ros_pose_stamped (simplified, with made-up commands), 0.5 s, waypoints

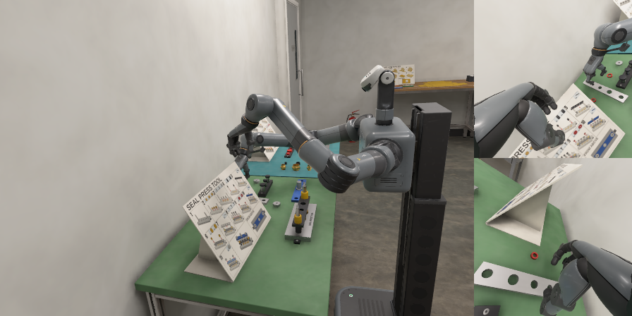R 682 -36 96, -1 0 -100, 47 88 0, 29, tips 17 15 113, 27 77 114, 6 44 74, -13 40 66. L 580 239 344, 0 0 -100, -92 39 0, 42, tips 17 -18 123, 26 -76 124, 6 -77 124, -13 -40 66. Base. Camera 262 1330 721, 28 -90 -33, -96 -27 -10
right_pose: {position: {x: 0.6818, y: -0.0362, z: 0.0955}, orientation: {x: -0.242, y: -0.970, z: 0.000, w: 0.003}}
right_gripper: {position: 0.0293}
right_thumb: {thumb_x: 0.0173, thumb_y: 0.0146, thumb_z: 0.1126}
right_index: {index_x: 0.0266, index_y: 0.0773, index_z: 0.1135}
right_middle: {middle_x: 0.0056, middle_y: 0.0436, middle_z: 0.0740}
right_ring: {ring_x: -0.0131, ring_y: 0.0401, ring_z: 0.0661}
left_pose: {position: {x: 0.5800, y: 0.2395, z: 0.3436}, orientation: {x: 0.554, y: -0.833, z: 0.000, w: 0.001}}
left_gripper: {position: 0.0423}
left_thumb: {thumb_x: 0.0166, thumb_y: -0.0176, thumb_z: 0.1233}
left_index: {index_x: 0.0262, index_y: -0.0761, index_z: 0.1244}
left_middle: {middle_x: 0.0056, middle_y: -0.0767, middle_z: 0.1243}
left_ring: {ring_x: -0.0131, ring_y: -0.0402, ring_z: 0.0665}
base: {forward: 0.0000, left: 0.0000, turn_left: 0.000}

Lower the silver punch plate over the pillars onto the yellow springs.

right_pose: {position: {x: 0.6892, y: -0.0363, z: 0.0397}, orientation: {x: -0.147, y: -0.989, z: 0.001, w: -0.002}}
right_gripper: {position: 0.0264}
right_thumb: {thumb_x: 0.0173, thumb_y: 0.0151, thumb_z: 0.1079}
right_index: {index_x: 0.0272, index_y: 0.0765, index_z: 0.1088}
right_middle: {middle_x: 0.0056, middle_y: 0.0436, middle_z: 0.0747}
right_ring: {ring_x: -0.0132, ring_y: 0.0403, ring_z: 0.0665}
left_pose: {position: {x: 0.5795, y: 0.2394, z: 0.3351}, orientation: {x: 0.554, y: -0.833, z: 0.000, w: 0.001}}
left_gripper: {position: 0.0426}
left_thumb: {thumb_x: 0.0168, thumb_y: -0.0182, thumb_z: 0.1233}
left_index: {index_x: 0.0266, index_y: -0.0759, index_z: 0.1243}
left_middle: {middle_x: 0.0056, middle_y: -0.0768, middle_z: 0.1243}
left_ring: {ring_x: -0.0133, ring_y: -0.0401, ring_z: 0.0657}
